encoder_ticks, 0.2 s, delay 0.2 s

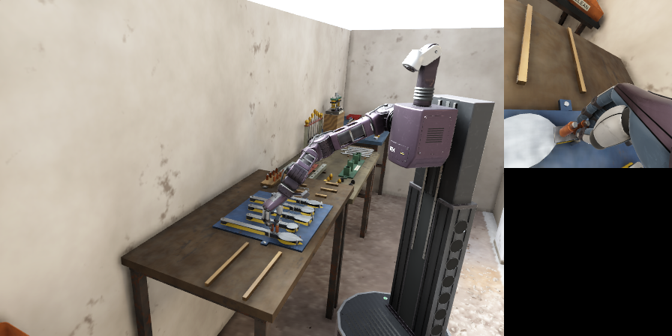R joints 67 8 -83 62 38 -57 54, 621 49 875, 1 0 -100, 98 19 1, 3, tips 12 33 104, 20 50 105, 5 47 104, -9 36 47, -18 35 43. Torso joints 705. Base. Camera 922 1104 1462, -20 -93 -32, -98 20 1
2807,2138,1103,2757,2482,1396,2664,3,12,33,104,20,50,105,5,47,104,-9,36,47,-18,35,43,705,0,0,2048

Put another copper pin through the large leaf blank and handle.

2810,2142,1105,2768,2486,1385,2664,6,12,31,104,20,52,106,5,49,104,-9,36,47,-18,34,44,704,0,0,2048
